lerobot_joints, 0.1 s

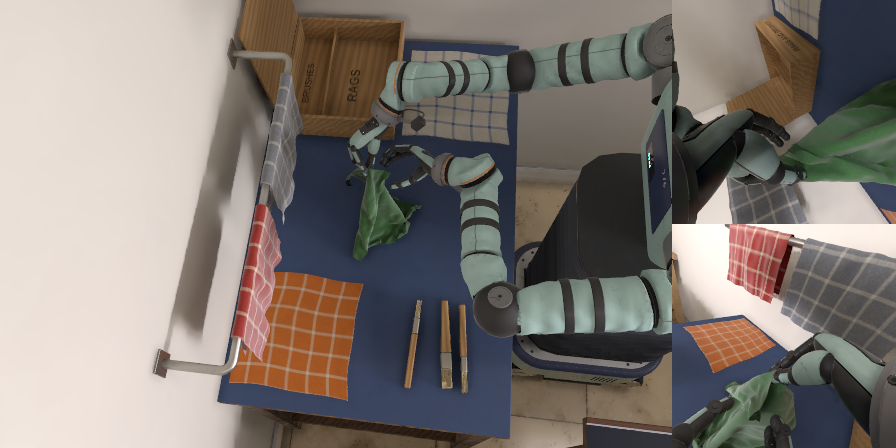R joints 61 20 -17 76 76 -84 45, 634 -33 200, -9 47 -88, 94 34 9, 0, tips 16 36 106, 21 43 106, 4 34 103. L joints 86 30 -84 99 31 -76 42, 584 -40 178, 83 30 -47, -34 94 0, 42, tips 13 -12 105, 18 -66 106, 3 -67 106. Torso joints 236. Base. Camera 519 560 1364, 13 -37 -92, -99 -12 -9
{"right_j1.pos": 60.6, "right_j2.pos": 20.0, "right_j3.pos": -16.6, "right_j4.pos": 76.1, "right_j5.pos": 75.7, "right_j6.pos": -84.5, "right_j7.pos": 45.4, "right_grip.pos": 0, "right_thumb_x.pos": 15.8, "right_thumb_y.pos": 36.0, "right_thumb_z.pos": 105.7, "right_index_x.pos": 20.7, "right_index_y.pos": 43.2, "right_index_z.pos": 105.9, "right_middle_x.pos": 3.6, "right_middle_y.pos": 33.6, "right_middle_z.pos": 103.2, "left_j1.pos": 86.1, "left_j2.pos": 30.0, "left_j3.pos": -84.4, "left_j4.pos": 99.4, "left_j5.pos": 30.6, "left_j6.pos": -76.1, "left_j7.pos": 42.4, "left_grip.pos": 52, "left_thumb_x.pos": 12.7, "left_thumb_y.pos": -12.0, "left_thumb_z.pos": 104.9, "left_index_x.pos": 17.7, "left_index_y.pos": -66.3, "left_index_z.pos": 105.7, "left_middle_x.pos": 3.3, "left_middle_y.pos": -66.7, "left_middle_z.pos": 105.6, "t1.pos": 236.2, "forward.pos": 0.0, "left.pos": 0.0, "turn_left.pos": 0.0}

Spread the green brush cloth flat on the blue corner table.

{"right_j1.pos": 60.6, "right_j2.pos": 20.0, "right_j3.pos": -16.6, "right_j4.pos": 76.1, "right_j5.pos": 75.7, "right_j6.pos": -84.5, "right_j7.pos": 45.4, "right_grip.pos": 1, "right_thumb_x.pos": 14.6, "right_thumb_y.pos": 54.4, "right_thumb_z.pos": 98.3, "right_index_x.pos": 16.6, "right_index_y.pos": 30.0, "right_index_z.pos": 100.6, "right_middle_x.pos": 4.3, "right_middle_y.pos": 33.3, "right_middle_z.pos": 102.7, "left_j1.pos": 85.7, "left_j2.pos": 30.1, "left_j3.pos": -84.8, "left_j4.pos": 97.3, "left_j5.pos": 29.1, "left_j6.pos": -73.2, "left_j7.pos": 41.6, "left_grip.pos": 52, "left_thumb_x.pos": 12.4, "left_thumb_y.pos": -12.5, "left_thumb_z.pos": 104.5, "left_index_x.pos": 17.8, "left_index_y.pos": -65.8, "left_index_z.pos": 105.8, "left_middle_x.pos": 3.3, "left_middle_y.pos": -66.8, "left_middle_z.pos": 105.6, "t1.pos": 236.2, "forward.pos": 0.0, "left.pos": 0.1, "turn_left.pos": 0.0}
